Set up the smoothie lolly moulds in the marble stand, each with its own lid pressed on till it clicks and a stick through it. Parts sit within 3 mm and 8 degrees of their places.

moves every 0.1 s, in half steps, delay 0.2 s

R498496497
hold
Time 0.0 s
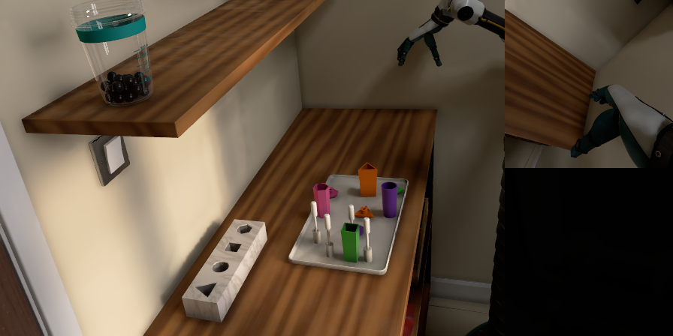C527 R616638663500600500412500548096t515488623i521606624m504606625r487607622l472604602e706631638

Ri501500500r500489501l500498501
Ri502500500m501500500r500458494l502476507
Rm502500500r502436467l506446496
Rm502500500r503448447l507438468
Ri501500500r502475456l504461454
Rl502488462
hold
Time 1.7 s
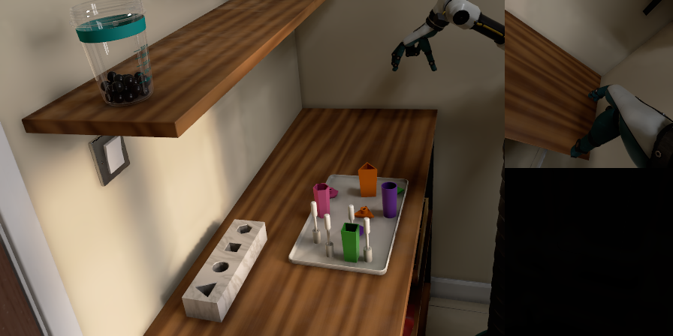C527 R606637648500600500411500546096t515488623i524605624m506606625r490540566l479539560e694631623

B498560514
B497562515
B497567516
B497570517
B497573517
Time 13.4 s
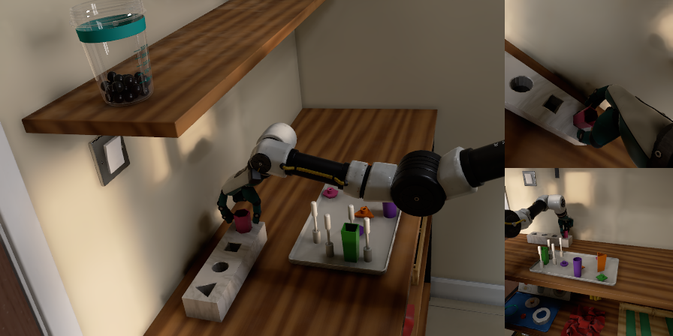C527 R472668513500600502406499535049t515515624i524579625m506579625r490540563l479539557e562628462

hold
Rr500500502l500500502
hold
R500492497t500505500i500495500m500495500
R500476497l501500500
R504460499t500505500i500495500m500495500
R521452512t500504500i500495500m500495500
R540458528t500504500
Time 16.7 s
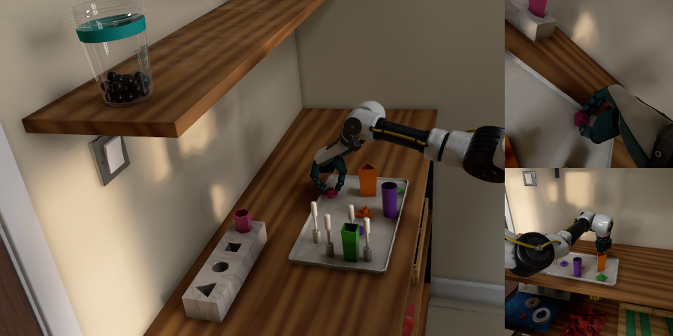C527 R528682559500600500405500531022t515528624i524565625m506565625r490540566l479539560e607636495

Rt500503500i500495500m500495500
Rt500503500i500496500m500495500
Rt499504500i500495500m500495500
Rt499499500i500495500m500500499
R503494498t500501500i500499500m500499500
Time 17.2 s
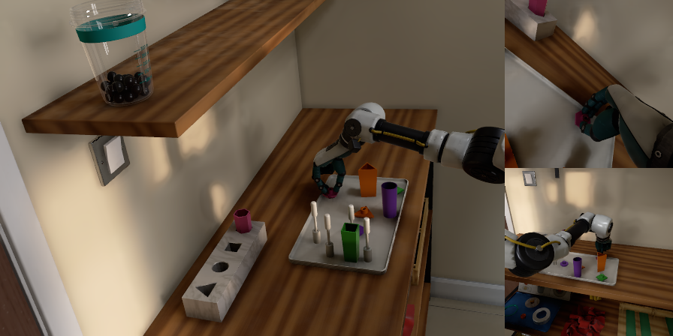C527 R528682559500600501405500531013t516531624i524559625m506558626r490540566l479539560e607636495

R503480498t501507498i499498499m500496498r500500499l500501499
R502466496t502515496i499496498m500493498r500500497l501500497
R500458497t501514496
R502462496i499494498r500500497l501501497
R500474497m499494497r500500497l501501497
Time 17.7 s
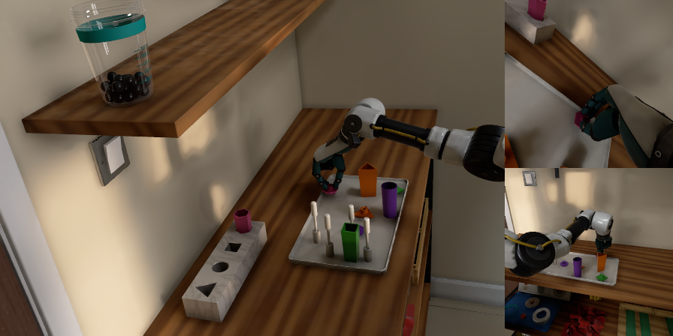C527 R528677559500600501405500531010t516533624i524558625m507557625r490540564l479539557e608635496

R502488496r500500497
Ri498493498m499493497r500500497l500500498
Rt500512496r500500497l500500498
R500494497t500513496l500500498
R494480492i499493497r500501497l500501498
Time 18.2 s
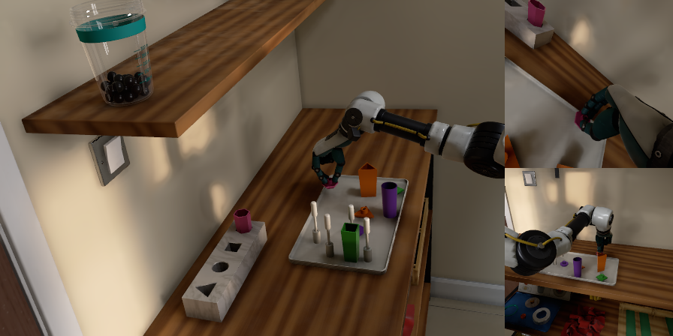C527 R528674559500600500405500531009t516533624i523558626m506556625r490540560l479540554e608634496

R483466483
R459460463502496499500
R438464446500494497500t499513496r499501499l500501499
R419466433500492497500t499514496m500493497
R414468429502492499500
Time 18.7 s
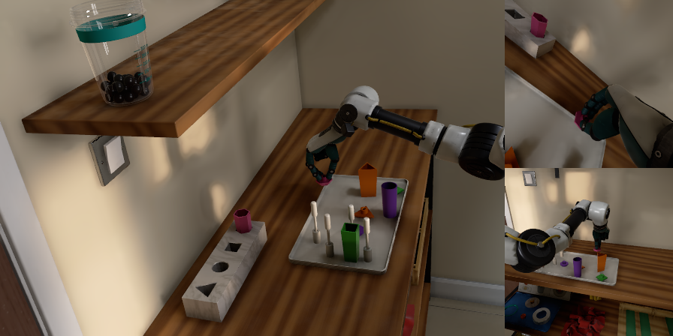C527 R521668553500600501404500529009t516533624i524557625m506556625r490541557l479541552e602635494

R414470429500492500500r500501499
R416470428500492500500
R414470429502492499500
R414472429502492499500
R414472429502492499500t499515495m500492496
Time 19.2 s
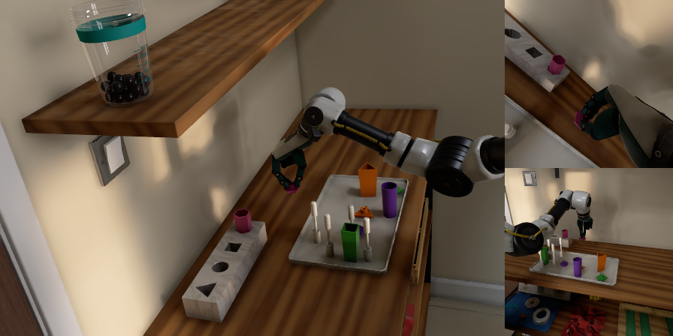C527 R498661535501600501402501522009t516533624i524557625m506556625r490542556l478542551e581634482

R417472429502492499500i498493498
R418472431500492500500
R424474436500492500500t499516495i498492497
R444484449
R464494467502498499500
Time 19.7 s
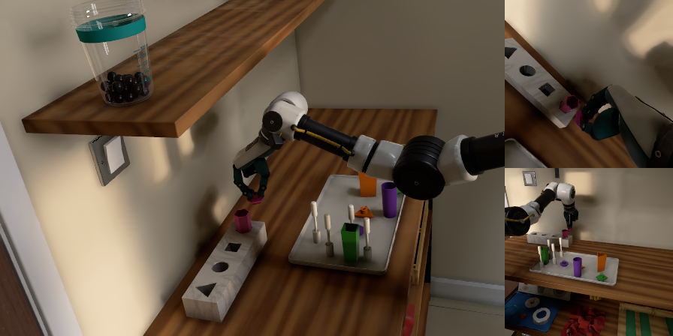C527 R477655518502600501401502515009t516533624i523558625m506556625r490543556l478542551e563622469

R485500483
R495496494
hold
hold
R504504495501494502500
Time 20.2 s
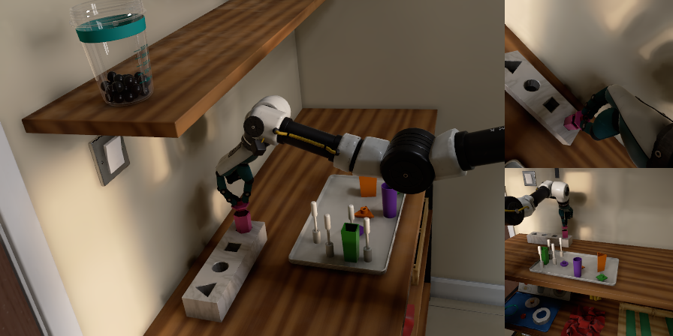C527 R471655514503600502401503514009t516533624i523557625m506556625r490543556l478542551e559618466

R503512493501488502500
R502516496501490502500
R502512499500494503500
R503514498500498500500
R505516496
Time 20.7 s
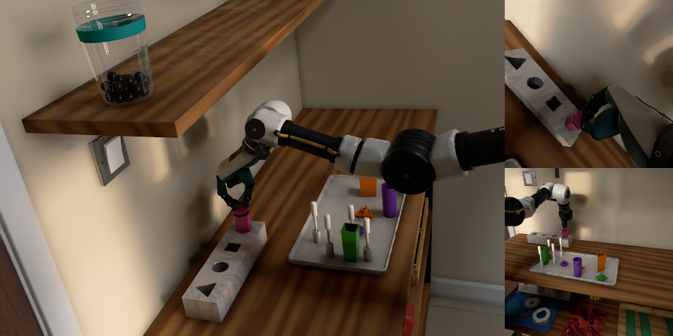C527 R471658513502600503400502508009t516533624i523557625m506556625r490543556l478542551e559619466

R502516496
R504520495
R504520495i499494498
R505516496
R503504498
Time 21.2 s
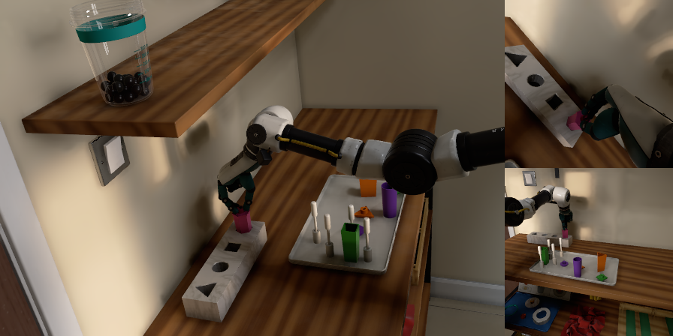C527 R471661513501600503400501508009t515533624i523557625m506556625r490543556l478542551e559619467

R503490498
R502478496
R504470495
R504474495
hold
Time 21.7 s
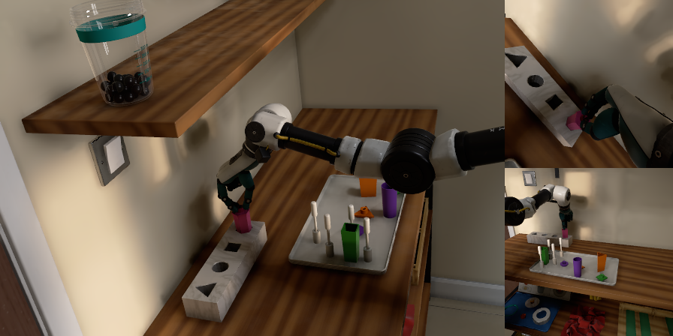C527 R471658513502600502400502507009t515533624i524557625m506556625r490543556l478542551e559618467

hold
R503496498
hold
hold
R503502498
R505510496
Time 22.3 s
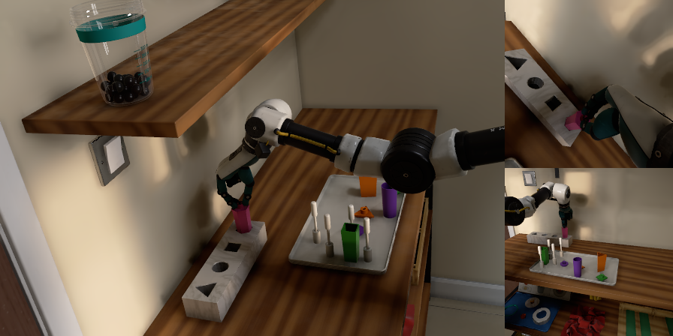C527 R471657513502600503400502507009t515533624i524557625m506556625r490543556l478542551e559618467

R505514496
R502512496t500512496i499495498m500494497
R502504496t500504499i500498499m500498499
R502498496t500499500i500501500m500501500
Rt500497500i500503500m500503500
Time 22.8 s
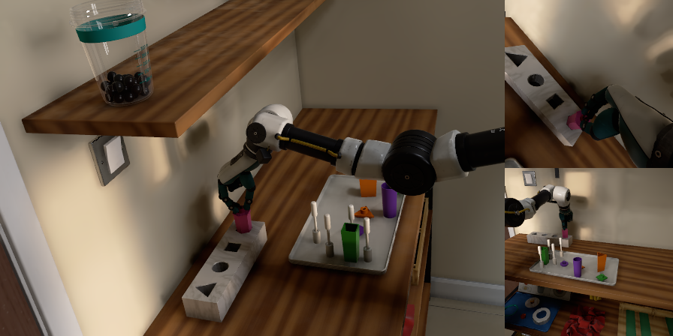C527 R471660513502600502400502508009t515533624i524557625m506556625r490543556l478542551e560619467

Rt500495500i500505500m500505500
Rt499489500i500513500m500515500r500500503l500498504
Rt500493500i500511500m500513500r500499504l500499503
Ri500507500m500508500r500498507l501498506
Rm500501500r500499504
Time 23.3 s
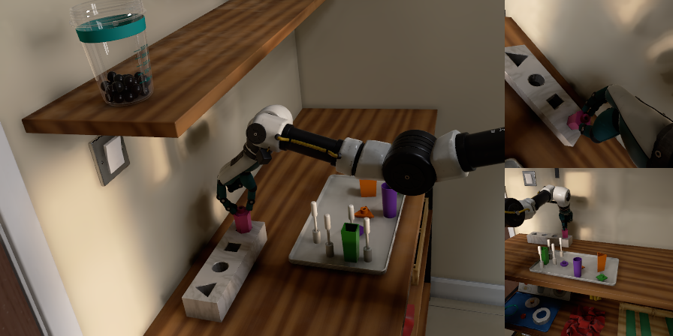C527 R471660513502600502400502507031t515523625i524569625m506569625r490542559l478540554e559619467

Rr500501503l500500503
Rr500500502l500500502
Rr500499503l500500502
hold
hold
R503478498t500491500i500510500m500510500
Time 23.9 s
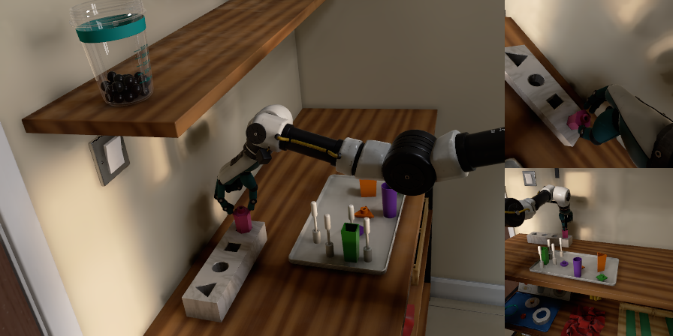C527 R471660513502600502400502507033t515523624i524571625m506570625r490541565l478539559e559619467

R509462499500498500500
R535460514500494500500
R567478528498490501500
R592490542498486501500
R602500545498484501500t500499500
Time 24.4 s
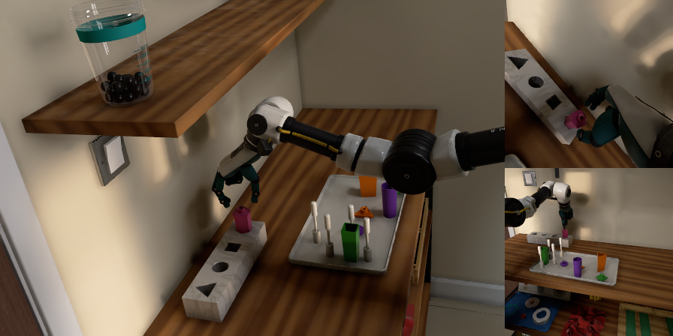C527 R475655515502600503400502505051t515514624i524580625m506580625r490540566l479539559e564623471

R600502546497482500500
R602504545499482498500
R603502546499482498500
R603504546497484500500
R601502548498484501500
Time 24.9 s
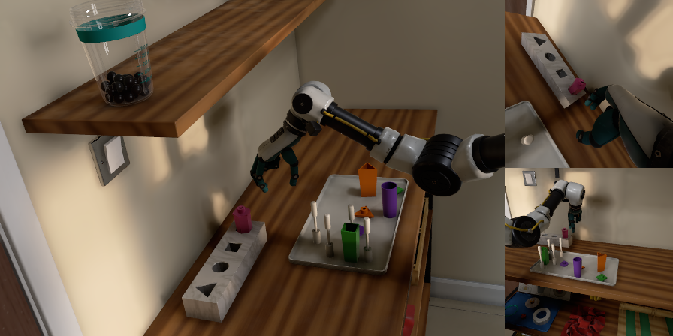C527 R498655527501600502400501492052t515513624i524581625m506580625r490540566l479539559e580632483

R600504546498484501500
R602504545497484500500
R603504546497484500500
R600502546498482501500
R601502548498482501500
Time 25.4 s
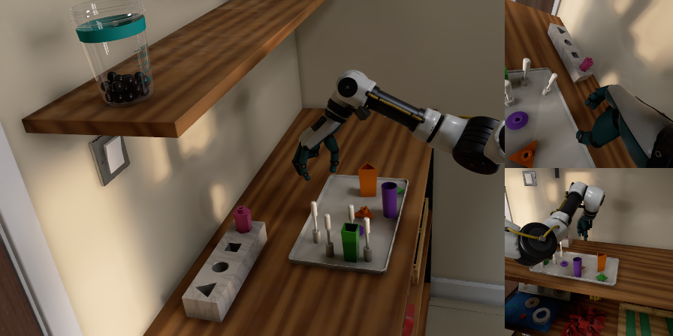C527 R523657540501600501403501477052t515513624i524581625m506580625r490540566l479539559e606630498

R595504542497482500500
R584504538497484500500
R562508527500490500500
R542512517500496500500
R521508505
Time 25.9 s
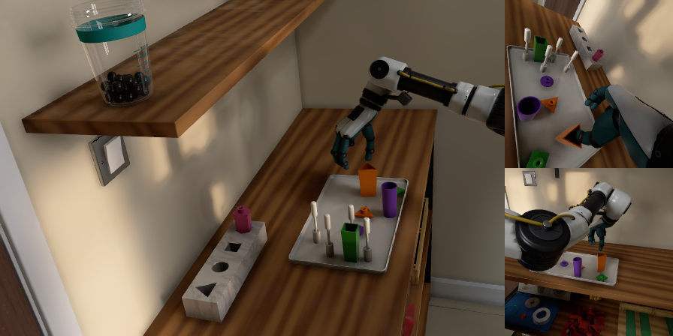C527 R547659552500600500407500462052t515513624i524581625m506580625r490540566l479539559e624619507

hold
hold
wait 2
R499508496502502499500
R498518497
R499526496
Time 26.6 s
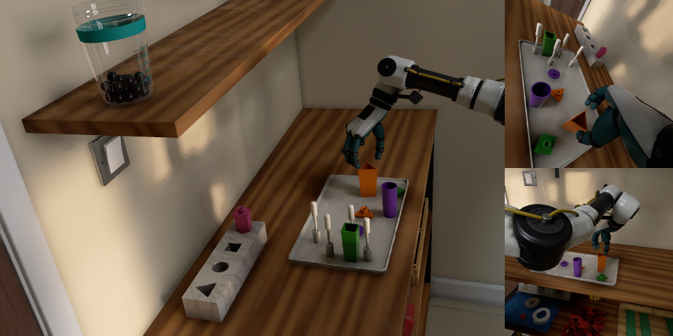C527 R553661555500600500408500461052t515513624i524581625m506580625r490540566l479539559e627617507

R500526497t500505500i500495500m500495500
R502528496
R500522497t500505500i500495500m500495500
R500510497t500504500i500495500m500495500
R502500496t500504500i500495500m500495500
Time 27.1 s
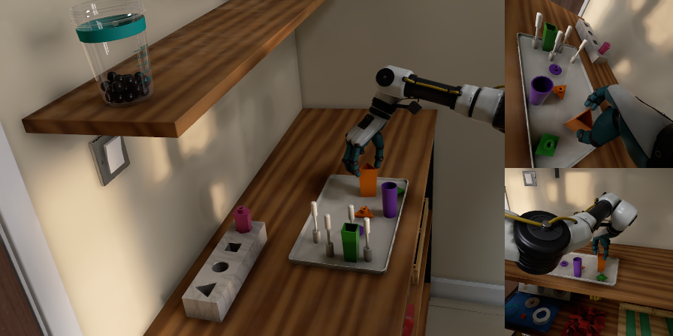C527 R552668554500600500408500461045t515517625i524577625m506577625r490540566l479539559e626620506

R502498496t500504500i500496500m500495500
Rt500504500i500496500m500495500
Rt500504500i500496500m500495500
R502494496t499505500i500496500m500495500
R502480496t499505500i500496500m500495500
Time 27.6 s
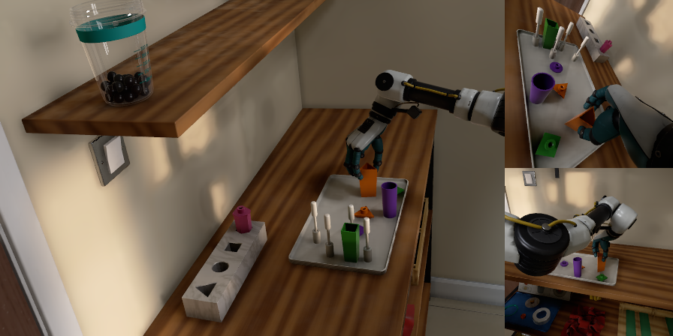C527 R552670555500600500408500461033t516522625i524571625m506570625r490540566l479539559e625621506

R502466496t499500500i499500500m500495500
R500458497t500504499i499499500m500499500
R502462496t501509498i499497499m500498499r500500499l500500499
R502476496t502513497i499495499m500497498r500500497l501500497
Rt501510498i500496499
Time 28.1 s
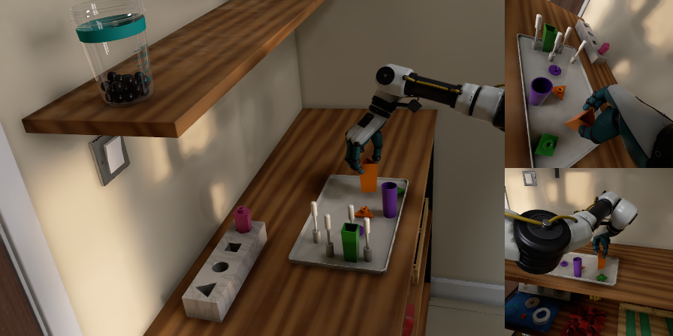C527 R552664555500600500408500461028t515524625i524568625m506565626r490540566l479539559e627618507

Ri499495499m500495498r500500497
Rt500509498r500500497l501500498
R499494496l500500498
R490484490t500510498r500500497l500500498
R479474481500502500500r500500497l500500498
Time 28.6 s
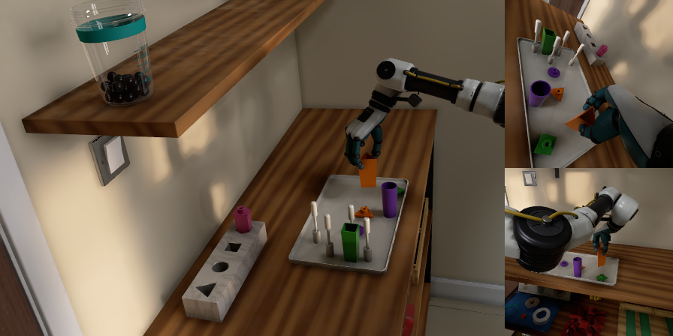C527 R552663555500600500408500461026t515526624i524568625m506566625r490540561l479539556e627618507

R457476467500508500500i499494499l500501498
R436482453500514500500r500501498l500501498
R419488443501518502500t501511498r500501498l500501498
R411488439501518502500
R408490438501518502500m500495498r500501499l500501499
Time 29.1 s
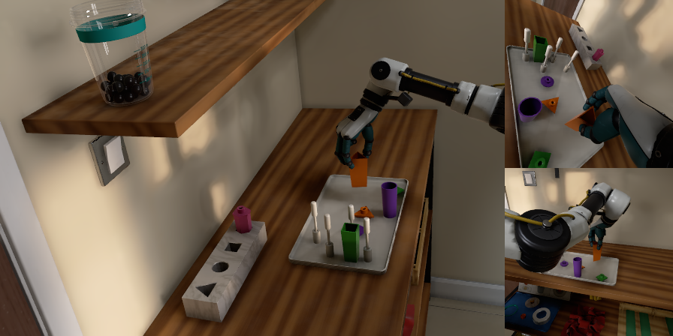C527 R542658547501600500405500468026t515526624i524568626m506566625r490540558l479540552e622623505

R410490437501518502500
R411490436500516500500t501512497r499501499
R413490437500516500500r499501499
R413490435501518502500r499502499
R415490433503518500500m500494498
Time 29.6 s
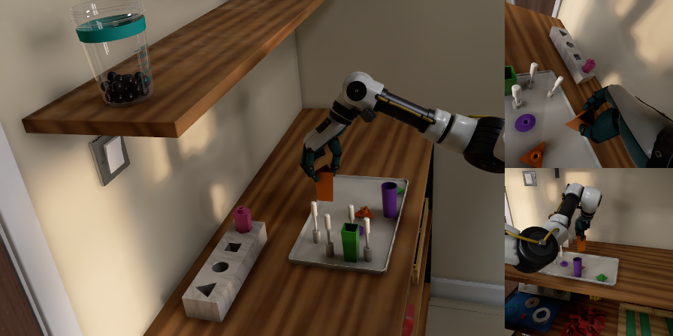C527 R518657531500600500401500483026t515526625i524568626m506565625r490542556l478541551e601635494

R418490431503516500500
R418490428501516502500
R422490426501516502500
R423490425501518502500
R425490421500518500500
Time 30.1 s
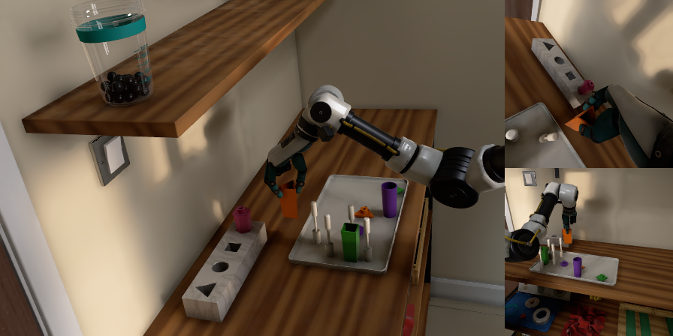C527 R496655514499600501400499498025t515526624i524568626m506566625r490543556l478541551e580640475

R426490418500518500500
R427488417503516500500
R429490416503516500500
R433490415501516502500
R432490413501518502500
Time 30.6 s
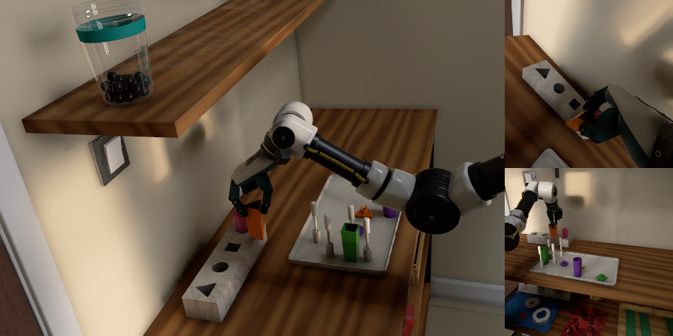C527 R479654496499600501401499512025t515526624i524568626m506566625r490543556l478541551e566638459

R435490417501518502500
R432490416501518502500
R437494420501516502500
R446500428501514502500
R464510450501510502500
